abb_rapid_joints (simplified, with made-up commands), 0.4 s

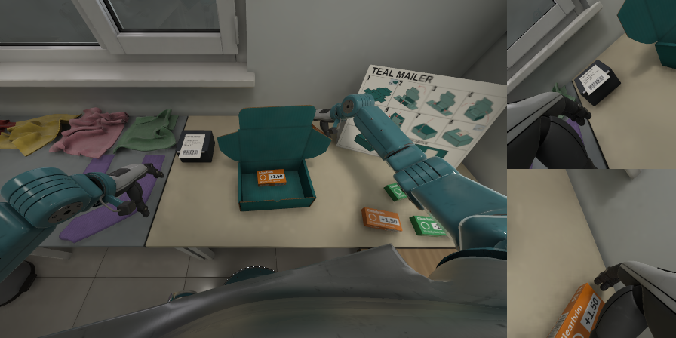R joints 47 39 -26 67 52 -57 -23, 622 -396 30, 5 -13 -99, 93 38 0, 96, tips 15 -20 119, 21 113 120, 4 114 121. L joints 29 54 -32 138 37 -82 46, 418 213 116, -1 -5 -100, -98 20 0, 96, tips 16 12 123, 21 -106 124, 4 -106 125. Torso joints 280. Base. Head -13 56. Camera 148 -16 543, 55 -12 -83, -22 -98 0
T_ROB_R: MoveAbsJ [46.5,39.3,-25.7,67.2,52.0,-57.3,-22.7], v10, fine, tool0;
T_ROB_R: g_MoveTo 96.0;
T_ROB_R: Set_thumb [15.3,-19.5,118.8];
T_ROB_R: Set_index [21.1,113.1,119.9];
T_ROB_R: Set_middle [4.1,113.7,121.4];
T_ROB_L: MoveAbsJ [29.1,53.6,-32.0,137.6,36.8,-82.2,45.6], v10, fine, tool0;
T_ROB_L: g_MoveTo 96.0;
T_ROB_L: Set_thumb [15.6,12.2,122.8];
T_ROB_L: Set_index [21.1,-105.7,124.2];
T_ROB_L: Set_middle [4.0,-105.9,125.3];
Set_torso [280.3];
Set_base [0.0,0.0,0.0];
Set_head [-12.6,55.6];

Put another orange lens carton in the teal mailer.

T_ROB_R: MoveAbsJ [46.1,38.5,-25.9,65.0,52.1,-55.3,-24.3], v40, fine, tool0;
T_ROB_R: Set_thumb [15.4,-18.9,118.5];
T_ROB_R: Set_index [21.0,113.1,119.9];
T_ROB_R: Set_middle [4.1,113.8,121.3];
T_ROB_L: Set_thumb [14.9,11.8,122.9];
T_ROB_L: Set_index [21.2,-105.8,124.1];
T_ROB_L: Set_middle [4.1,-106.2,125.3];
Set_base [-0.3,-0.1,0.0];
